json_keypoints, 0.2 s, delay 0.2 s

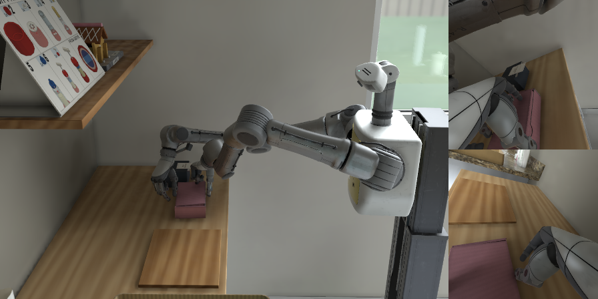R 784 -106 899, -26 -2 -96, 55 82 -17, 8, tips 16 34 134, 17 68 136, 7 47 80, -11 43 71. L 669 -178 906, 5 -6 -100, -61 79 -7, 60, tips 10 1 134, 16 -103 135, 7 -47 78, -11 -44 69. Base. Camera 402 1596 1784, 10 -92 -37, -99 -10 -1
{"right": {"points": [815.1, -103.5, 1014.7, 776.1, -117.5, 901.2, 791.4, -95.0, 896.6], "thumb": [15.8, 33.6, 133.9], "index": [16.7, 67.5, 135.6], "middle": [7.1, 47.4, 80.0], "ring": [-10.7, 43.4, 71.2]}, "left": {"points": [663.2, -171.3, 1025.2, 644.5, -146.9, 902.6, 693.1, -209.6, 908.6], "thumb": [10.2, 0.9, 133.5], "index": [15.9, -102.9, 135.3], "middle": [7.0, -47.0, 78.5], "ring": [-11.1, -44.0, 69.3]}, "base": [0.0, 0.0, 0.000]}

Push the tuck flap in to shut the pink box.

{"right": {"points": [814.7, -103.1, 1011.9, 775.0, -117.9, 898.7, 791.5, -93.5, 893.6], "thumb": [15.7, 31.1, 134.3], "index": [16.6, 67.6, 135.6], "middle": [7.1, 47.5, 79.8], "ring": [-10.7, 43.4, 71.3]}, "left": {"points": [650.7, -162.3, 1014.2, 634.1, -140.5, 890.6, 683.2, -203.7, 899.1], "thumb": [10.2, 2.1, 133.5], "index": [16.8, -103.9, 135.5], "middle": [7.0, -47.0, 80.5], "ring": [-11.1, -43.0, 71.3]}, "base": [0.1, -0.2, 0.000]}
